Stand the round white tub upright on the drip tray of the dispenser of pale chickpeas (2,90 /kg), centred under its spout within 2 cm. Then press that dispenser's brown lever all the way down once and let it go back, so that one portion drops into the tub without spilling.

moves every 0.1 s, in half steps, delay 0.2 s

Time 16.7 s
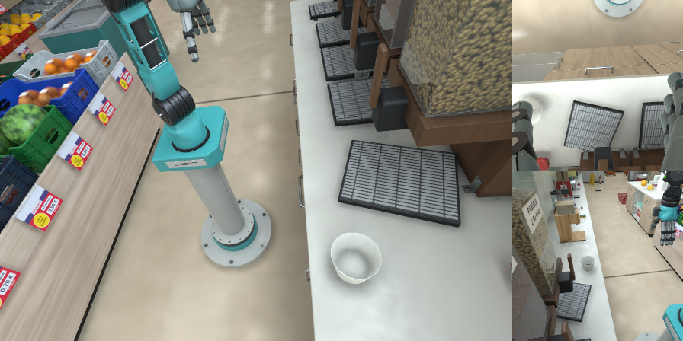C550 R461565401501600500506500600106t500436622i519562623m500562623r481562623

hold
R507506493498502498500t500503500i500496500m500496500r500496500
R519514483496504497500t500507500i500493500m500493500r500493500
R535526468497506495500t500510500i500490500m500490500r500490500
R549538454495508493500t500511499i500490499m500490499r500490499
R557548446492510490500t500510499i500489499m500489499r500489499
R562552442490512488500t500508500i500489500m500489500r500489500
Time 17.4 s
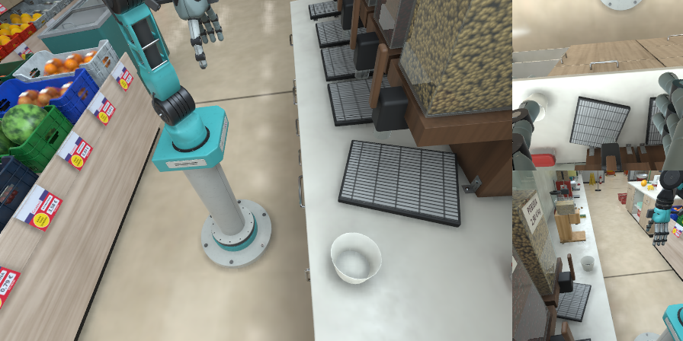C550 R470572393505600496511503599089t500447622i519550623m500550623r481550623

R566556439490514486500t500506500i500489500m500489500r500489500
R566558439490514486500t500505500i500489500m500489500r500489500
R564560439488512486500t500506500i500488500m500488500r500488500
R562562440490512486500t500508499i500488500m500488500r500488500
R562564440490514486500t500509499i500490500m500490500r500490500
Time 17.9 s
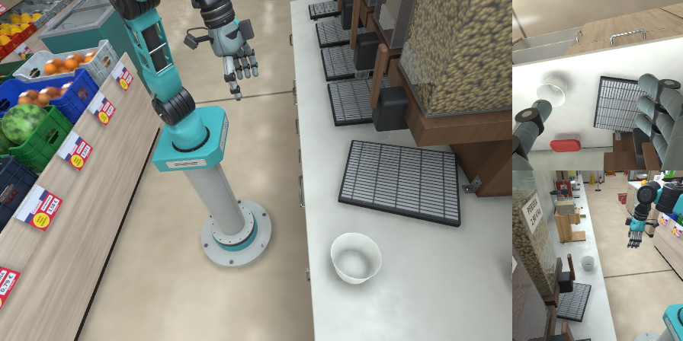C550 R487587377515598486524510597065t500455622i519534623m500534623r481534623

R560566440488514486500t500510500i500495500m500495500r500495500
R558568440489514484500t500510500i500496500m500496500r500496500
R558570442489514484500t500510500
R553572443489514484500t500501500i500499500m500499500r500499500
R553572445489514484500t500507499i500495499m500495499r500495499
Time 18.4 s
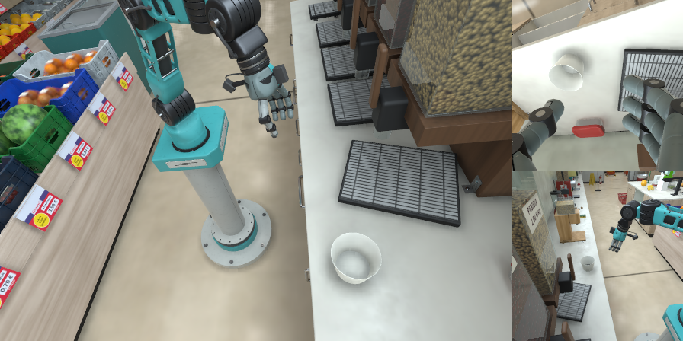C550 R504605361525593475538515591044t500467622i519526623m500526623r481526623

R551576444489514484500t500501500i500499500m500499500r500499500
R549578446489514484500t500505500
R546582448489514482500t500506499i500498500m500498500r500498500
R544584449488514479500t500512498i500495499m500495499r500495499
R542586451488514479500t500502500i500501500m500501500r500501500
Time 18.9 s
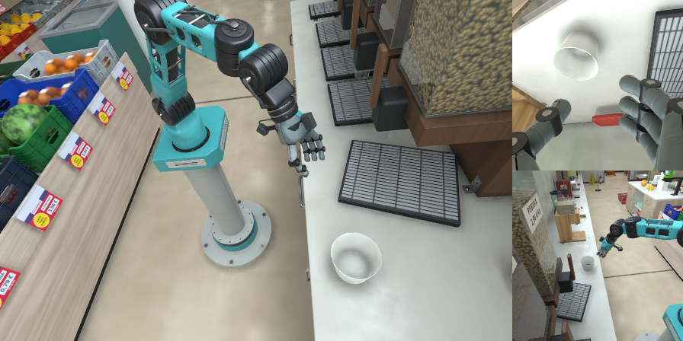C550 R516624347534587463550516585039t500471622i519525623m500525623r481525623

R539586454488514479500
R534584460488514479500t500496501
R527580464490512480500
R521564473491508482500
R514546482494506487500
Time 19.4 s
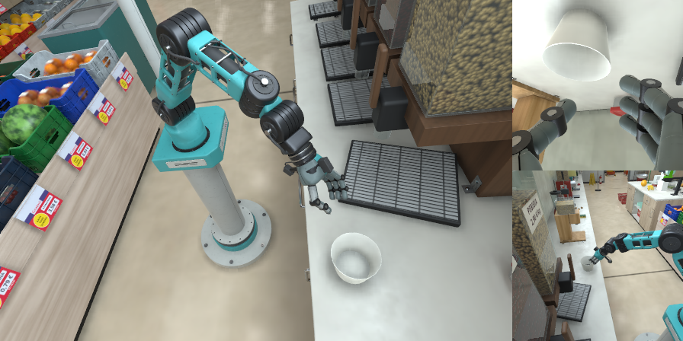C550 R526647335544575450563514576037t500474621i519525623m500525623r481525623

R508526491495504493500
hold
hold
R500500500
hold
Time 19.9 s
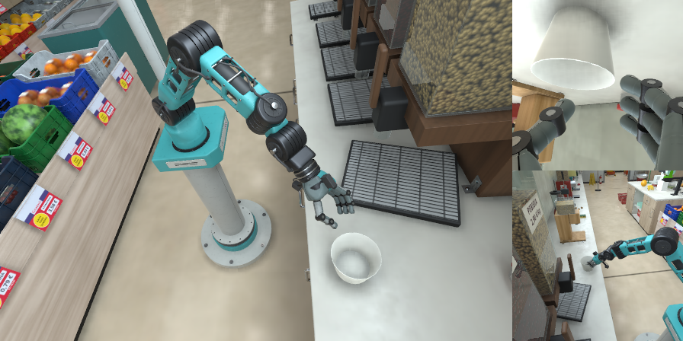C550 R528653333547570446566512574037t500473622i519525623m500525623r481525623

R509508496t500504500i500497500m500497500r500497500
R522518490t500505500i500495500m500495500r500495500
R538532483
R551542477t500505500i500495500m500495500r500495500
R550550475t500505500i500495500m500495500r500495500
R537552474t500505500
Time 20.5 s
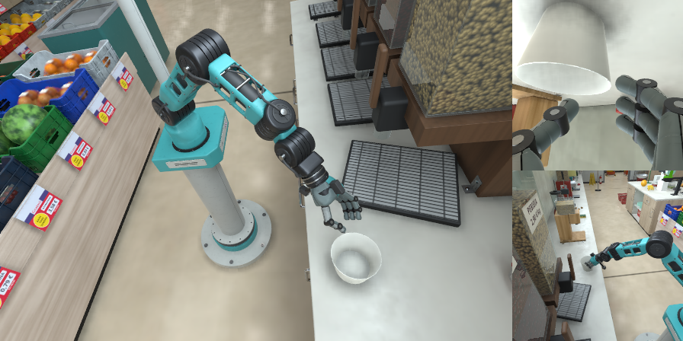C550 R535660329546570446566512574028t500477622i519521623m500521623r481521623

R524548478t500505500i500495500m500495500r500495500
R517540483t500505500i500496500m500496500r500496500
R510524488t500505500i500495500m500495500r500495500
R503512494t500505500i500495500m500495500r500495500
Rt500505500i500495500m500495500r500495500
